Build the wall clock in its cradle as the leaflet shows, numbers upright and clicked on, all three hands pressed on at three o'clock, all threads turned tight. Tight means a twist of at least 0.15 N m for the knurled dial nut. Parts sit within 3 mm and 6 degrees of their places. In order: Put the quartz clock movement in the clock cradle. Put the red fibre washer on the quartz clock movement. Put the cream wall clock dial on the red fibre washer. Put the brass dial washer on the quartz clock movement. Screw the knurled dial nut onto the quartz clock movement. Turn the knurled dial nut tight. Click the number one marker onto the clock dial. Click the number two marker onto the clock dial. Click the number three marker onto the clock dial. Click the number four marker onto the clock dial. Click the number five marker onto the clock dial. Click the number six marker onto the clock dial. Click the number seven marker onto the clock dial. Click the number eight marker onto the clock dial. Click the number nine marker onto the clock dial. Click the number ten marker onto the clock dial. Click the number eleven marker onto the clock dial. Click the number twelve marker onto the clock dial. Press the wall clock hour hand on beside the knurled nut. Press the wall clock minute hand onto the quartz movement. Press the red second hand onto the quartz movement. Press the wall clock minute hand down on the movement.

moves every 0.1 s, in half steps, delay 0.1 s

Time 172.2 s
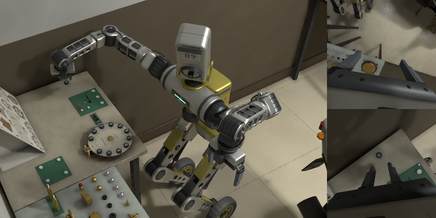C545 R380854654496589544600500509035e435808678 L553791463500600500563500423110e592765516

R487546538508560499500
R496536512504530501500
R500520500501510502500
hold
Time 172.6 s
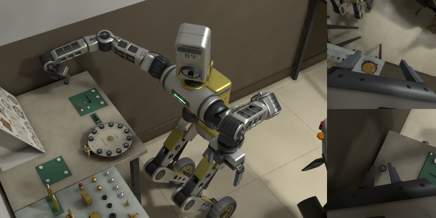C545 R377864663519587546593500463035e431810670 L553791463500600500563500423110e592765516

R499502498500500500500
hold
R500500500
R500500500
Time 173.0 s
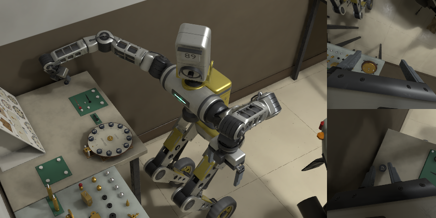C545 R377864663519587546593500463035e431810670 L553791463500600500563500423110e592765516

R500510500
R502522499
R502526499
R500522500
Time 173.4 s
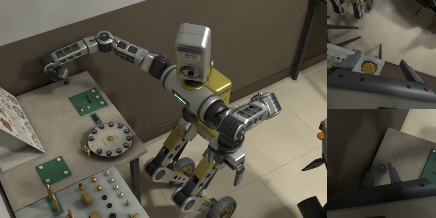C545 R377866663519587546593500463035e431811670 L553791463500600500563500423110e592765516

R500514500
R500506500500500500465
hold
hold
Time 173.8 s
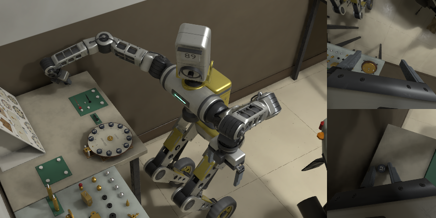C545 R377870663519587546593500463023e430812670 L553791463500600500563500423110e592765516

hold
R500496500
R500484500
R501466497500496500500
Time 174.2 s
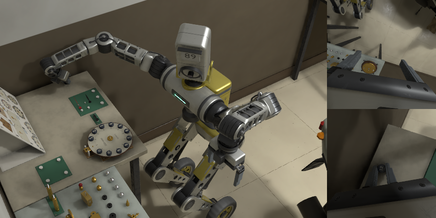C545 R377869663519587546593500463022e430812670 L553791463500600500563500423110e592765516

R506442481500486500500
R514424461500474500500
R528434432500466500500
R540456406500464500500
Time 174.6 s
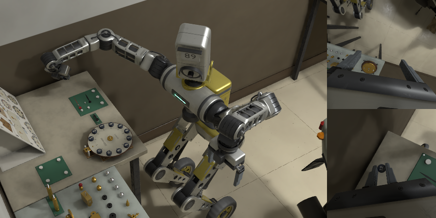C545 R379856657512587548597500476022e432808671 L553791463500600500563500423110e592765516

R547480394502464499500e496474476
R549492389501466497500
R548500387499466498500
R548502387497464499500
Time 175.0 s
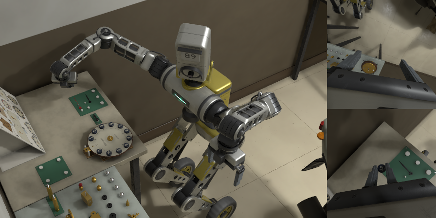C545 R389852634499586551600500502022e431803667 L553791463500600500563500423110e592765516

R548502387497464499500
R548502385499464498500
R548502385500464500500e493474422
R548500387500464500500
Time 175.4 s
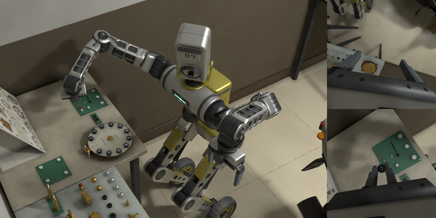C545 R400852610486586548596500529022e429799654 L553791463500600500563500423110e592765516

R548500387500464500500
R548502385497464499500e506482411
R548502385497464499500e519470407
R548500385500464500500e525476405
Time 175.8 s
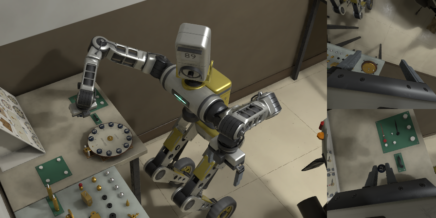C545 R411852582472587541583500556022e430793631 L553791463500600500563500423110e593765516

R548500387500464500500e526490407
R548504387499464498500e527500411
R546510392498464501500
R541518404498468501500
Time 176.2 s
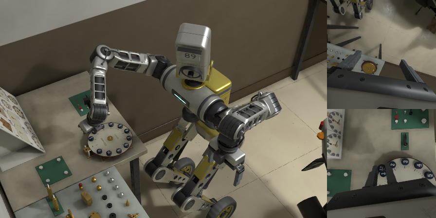C545 R422853558462586533565500576022e437792611 L553791463500600500563500423110e593765516

R526526439498480501500
R510530473500490500500
R500520494500496500500
hold
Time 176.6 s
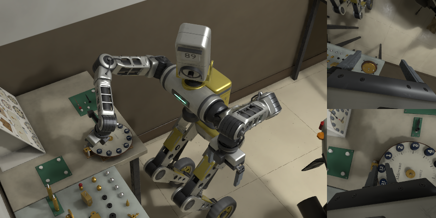C545 R426858550459586529557500582022e439795604 L553791463500600500563500423110e593765516

hold
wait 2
R499506503
R499512503
R498516501
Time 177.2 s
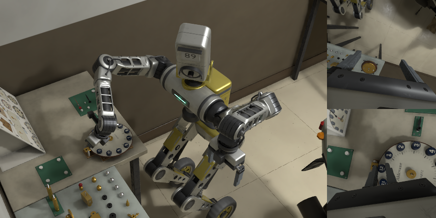C545 R426859550459586529557500582022e439795604 L553791463500600500563500423110e593765516

R500518500
R508530504501498496500
R513540506502498493500
R515540506
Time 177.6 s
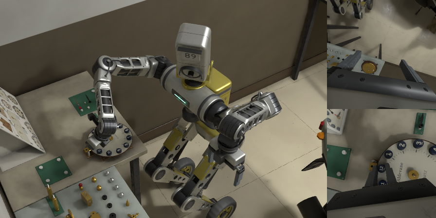C545 R426862550459587528557500582022e438797604 L553791463500600500563500423110e593765516

R513536506
R508518504501500496500
R501502502499500498500
R498498501
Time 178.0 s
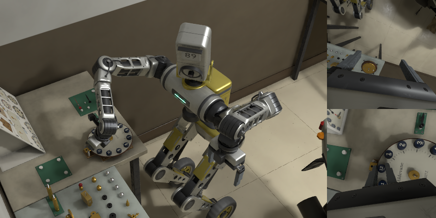C545 R425862550458586528556500583022e438797604 L553791463500600500563500423110e593765516

hold
hold
hold
R500500500500500500510
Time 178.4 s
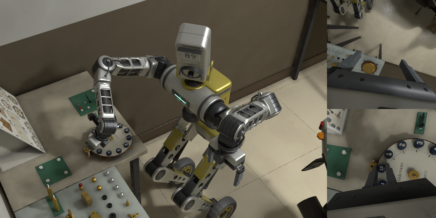C545 R425862550459587528557500583022e438797604 L553791463500600500563500423110e593765516

hold
hold
hold
R501498502
R501484502499498498500
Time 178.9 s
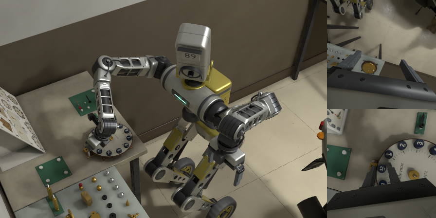C545 R425862550459587528557501582032e438797604 L553791463500600500563500423110e593765516

R500470506499492496500
R496462533494468487500
R497462566490444478492
R498474596490430470500
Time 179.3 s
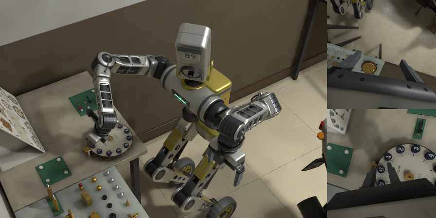C545 R425857553460589522548500588032e436794611 L553791463500600500563500423110e593765516

R500490608492422465500
R501502616498420463500
R500510618502422463500
R502524611508424466500e512550623
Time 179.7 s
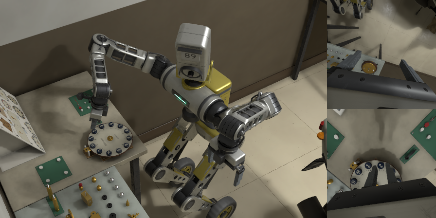C545 R425853575477597499494500600024e428797647 L553791463500600500563500423110e593765516

R503540596511432471500
R503542558508454480500
R501538523507476489500
R499522504503490497500
